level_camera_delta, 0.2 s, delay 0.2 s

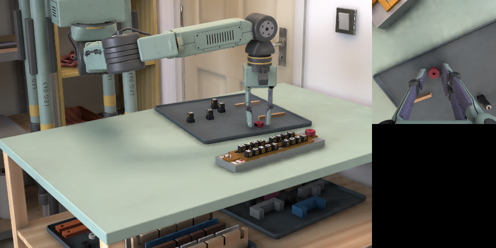R 186 504 1594, 0 100 0, -100 0 -1, 35. Base. Camera 534, -1 31 95, 100 2 0

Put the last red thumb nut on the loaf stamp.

R500501500500499500477 B500500500
